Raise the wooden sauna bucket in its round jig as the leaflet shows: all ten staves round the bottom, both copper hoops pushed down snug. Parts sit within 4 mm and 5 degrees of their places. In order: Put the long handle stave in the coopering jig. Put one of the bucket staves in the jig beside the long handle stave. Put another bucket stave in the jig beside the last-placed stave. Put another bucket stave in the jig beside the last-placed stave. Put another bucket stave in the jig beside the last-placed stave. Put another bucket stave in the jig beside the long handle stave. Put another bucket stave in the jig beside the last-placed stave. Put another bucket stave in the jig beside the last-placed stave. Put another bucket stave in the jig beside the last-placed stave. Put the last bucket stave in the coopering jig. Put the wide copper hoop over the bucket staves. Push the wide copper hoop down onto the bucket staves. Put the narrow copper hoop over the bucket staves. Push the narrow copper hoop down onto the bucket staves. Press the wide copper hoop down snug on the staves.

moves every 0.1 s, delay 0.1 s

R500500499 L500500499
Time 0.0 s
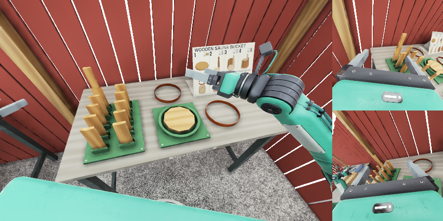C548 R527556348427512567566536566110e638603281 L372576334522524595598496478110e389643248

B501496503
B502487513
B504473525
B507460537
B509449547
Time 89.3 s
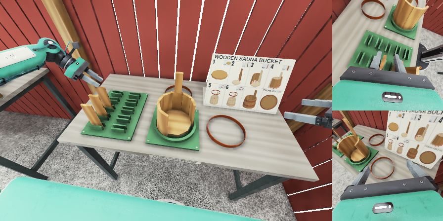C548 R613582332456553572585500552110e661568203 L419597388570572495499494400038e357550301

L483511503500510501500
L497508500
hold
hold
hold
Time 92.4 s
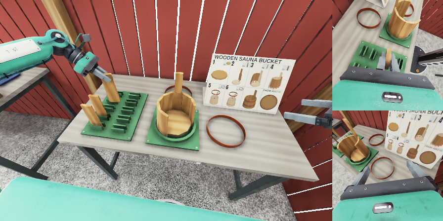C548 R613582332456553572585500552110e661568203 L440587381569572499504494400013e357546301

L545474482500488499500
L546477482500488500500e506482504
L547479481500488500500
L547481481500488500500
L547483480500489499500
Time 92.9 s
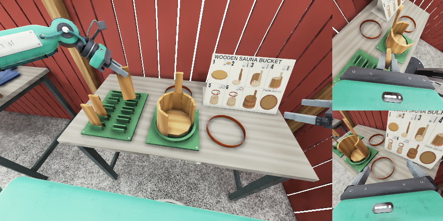C548 R613582332456553572585500552110e661568203 L467573371568572515528494404013e360536303

L547485480500489499500e518472513
L547486479500488500500
L547487479500488500500
L548488479500488500500
L547490479500488500500e540456515
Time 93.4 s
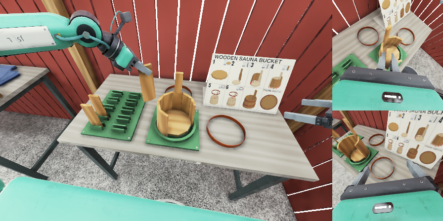C548 R613582332456553572585500552110e661568203 L489566362564572527545494411013e369523309

L547492479500488500500e546454513
L548493478500488499500e551456512
L548496479500488499500e557460511
L548498480500488500500
L548503481500488500500
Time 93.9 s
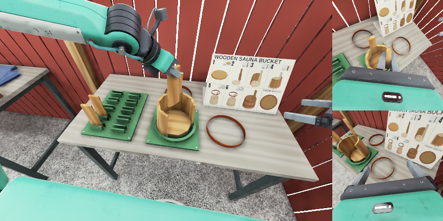C548 R613582332456553572585500552110e661568203 L515563352557572540563494422013e394501316

L547511484500488499500e567479512
L542521487500488499500e567488513
L529534496500488499500e556501516
L515544504500488499500e545514519
L503548510500489500500e532521521
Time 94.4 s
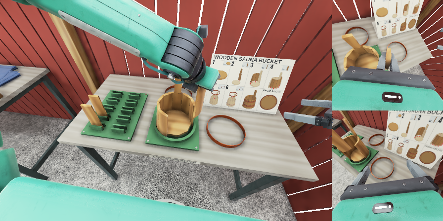C548 R613582332456553572585500552110e660568203 L537571345547572551578494437013e427492322

L497545511500490500500e524523520
L495539509500491500500e519522517
L495534506500492500500e516521514
L497530504500494500500e514519512
L498526502e511517510
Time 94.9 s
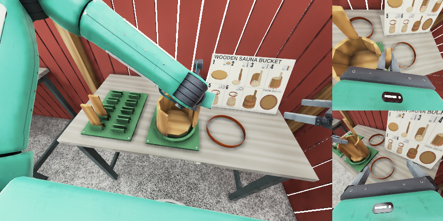C548 R613582332456553572585500552110e661568203 L537595350536572559588494453013e441505333

L498517500500499500500e507511507
L498508499
hold
L499501499
hold
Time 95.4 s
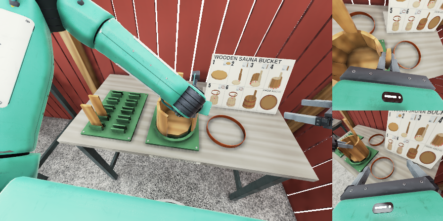C548 R613582332456553572585500552110e661568203 L537601351535572560589494455013e443508335

hold
L495503502
L491507504500499499500
L491510503
L495511501
L498511500
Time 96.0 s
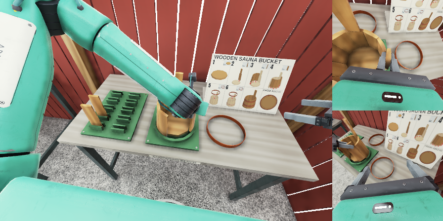C548 R613582332456553572585500552110e661568203 L535604352535572560589493455013e441511336

L499511500e504506503
L499511500
L499511498
L499510499
L498509499
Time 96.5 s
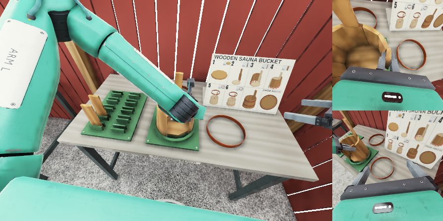C548 R613582332456553572585500552110e661568203 L535610352535572560589494455013e443515338

hold
L499502499
hold
hold
L499500499500500500525
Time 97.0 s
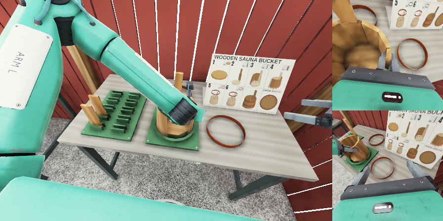C548 R613582332456553572585500552110e661568203 L534612352535572560589494455013e443517339

hold
hold
L499500500
L498498499
L495489492e496489495
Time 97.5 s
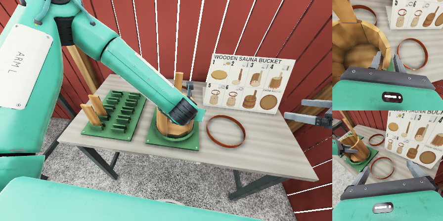C548 R613582332456553572585500552110e661568203 L534612352535572560589494455038e443517339

L491478485e492480490
L487473483500501500500e486476488
L483474486500502500500e478478488
L473479494500506500500e460483488
L462484503500511500500e441490485
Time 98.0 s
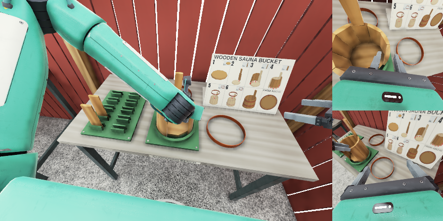C548 R613582332456553572585500552110e661568203 L529602347536572559589494454038e437508335

L453488510500514500500
L451490512499515500500e415513481
L451492513499515500500e411528479
L451494515500515500500e415535473
L449495515501515500500e423535466
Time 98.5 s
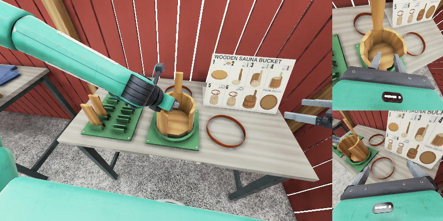C548 R613582332456553572585500552110e661568203 L507596352548573549576493435038e399511326

L449496514500515500500e432533461
L451497513500515500500e442535461
L452498512501515500500e452537462
L450501511501515500500e457540462
L449503509500515500500e463540463
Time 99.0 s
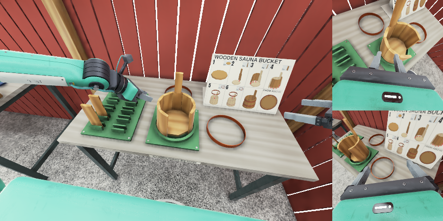C548 R613582332456553572585500552110e661568203 L481594359560572535556493417038e365530306

L448504508500516500500e472532466
L448504508501516500500
L448503509501516501500
L448503509500516501500
L449502510500515500500
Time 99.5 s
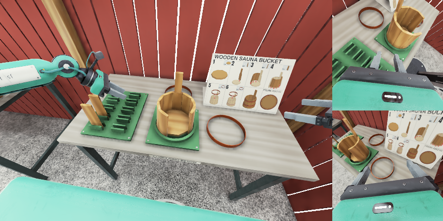C548 R613581332456553572585500552110e661568203 L454595365567572518532494405038e351546290

L448502510500515500500
L448503510501515500500e499502498
L447503510501515501500e501498502
L448503510500515501500
L450505509500515501500
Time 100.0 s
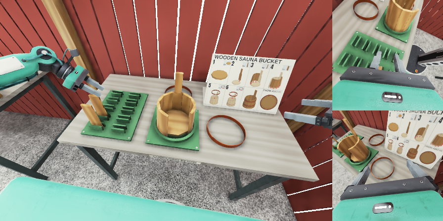C548 R613582332456553572585500552110e661568203 L426597370570571499505494400038e349550286

L460509508500513500500
L471513505500510501500
L486512502500506501500
L497507500
L502503499
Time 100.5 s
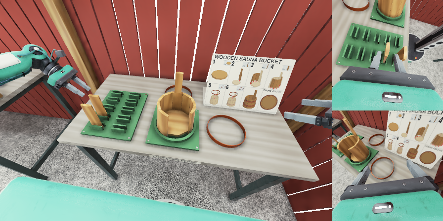C548 R613582332456553572585500552110e661568203 L408601374568571485485494401038e352550291

hold
hold
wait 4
L501499498
hold
hold
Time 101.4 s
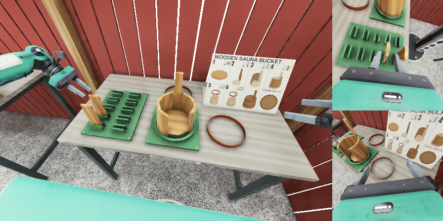C548 R613582332456553572585500552110e661568203 L409602374568572485485494401038e352550292

hold
L507508497
L515516496
L519520495
L517518495
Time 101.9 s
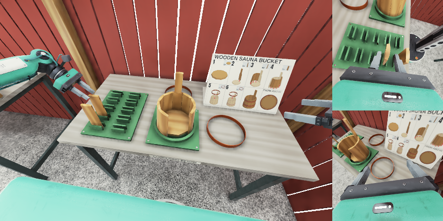C548 R613582332456553572585500552110e661568203 L413606373568572485485494401038e352551292

L514515496
L511511496
L506506498
Le501498502
L500500499
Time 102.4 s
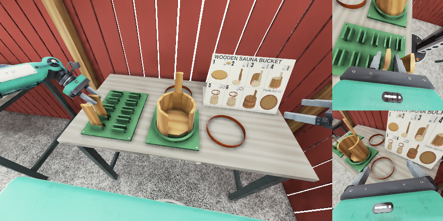C548 R613582332456553572585500552110e661568203 L418612372568572485485494401038e352552294

hold
L500500498500500500462
hold
hold
hold
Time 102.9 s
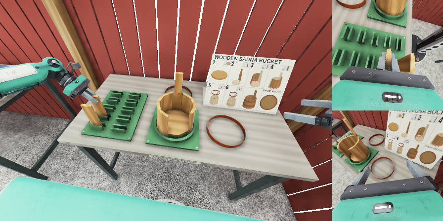C548 R613582332456553572585500552110e661568203 L418612371568572485485494401013e352552294

L500497499
L500488499
L500478499
L503473497500499500500
L509474495500498500500
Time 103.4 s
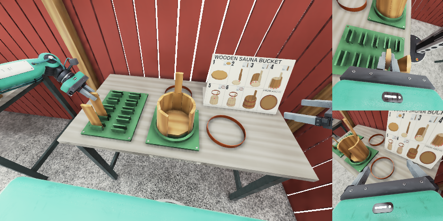C548 R613582332456553572585500552110e661568203 L419605371568572486486494401013e352551292

L521480489500496500500
L532485484500495500500e496497491
L542490479500493500500e497495492
L547492477500493500500
L549493476500492499500
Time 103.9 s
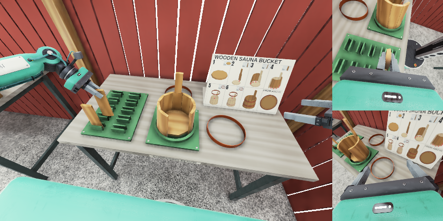C548 R613582332456553572585500552110e661567203 L434598364569572491494494400013e350549289

L549494475500492499500
L549495474500492499500
L549496473501492500500
L547496471501492500500e506489509
L546497470500492499500e508486512
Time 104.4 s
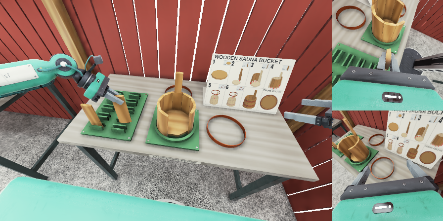C548 R613582332456553572585500552110e661568203 L459595352569572502509494401013e351547290

L544498468500492499500e511483515
L544500467500492500500
L543500467500493500500
L544500470499493500500e525478532
L547500478499492499500e536480541
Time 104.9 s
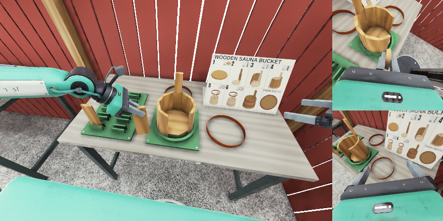C548 R613582332456553572585500552110e661568203 L483595336568572511522494403013e357538299

L551500486500491499500e546480548
L553499497500492500500e554482550
L553498506500492500500e557489548
L551498512500492499500e556496542
L546499514500492499500e552499534
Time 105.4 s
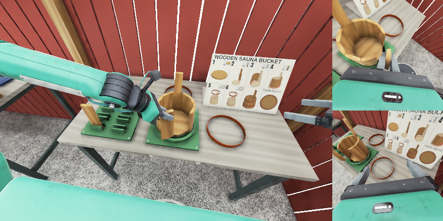C548 R613582332456553572585500552110e661568203 L510595333566572520535494407013e382528323

L539502514500493499500e545502526
L533505513501494500500
L522512509501495500500
L512517505
L504514502
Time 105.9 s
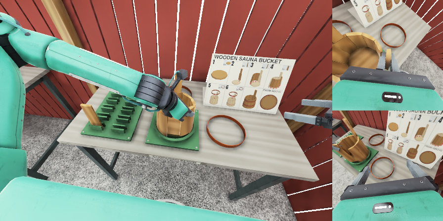C548 R613582332456553572585500552110e661568203 L528599339564572528545494411013e405532338

L500508500
L499503499
hold
hold
L499500500
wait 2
